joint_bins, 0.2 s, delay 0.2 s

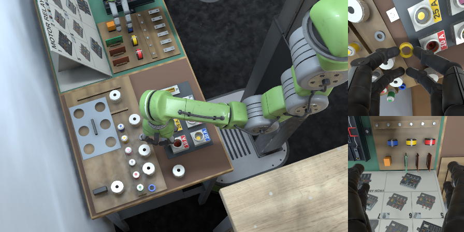R joints 22 -33 90 60 112 157 1, 415 -330 208, 0 0 -100, 0 100 0, 126, tips 18 -74 147, 18 74 147, -18 74 147, -18 -74 147. L joints -16 -7 22 101 111 157 102, 419 103 95, 1 1 -100, -90 43 0, 18, tips 19 17 146, 18 -17 146, -18 -9 144, -18 7 143. Torso joints 775. Base. Camera 513 488 1261, -13 -35 -93, -94 33 1

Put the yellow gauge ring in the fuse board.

128 128 128 127 128 128 128 255 128 128 128 128 128 128 128 128 128 128 128 128 124 130 113 132 143 110 144 7 128 128 128 128 128 128 128 128 128 128 128 128 128 128 128 128
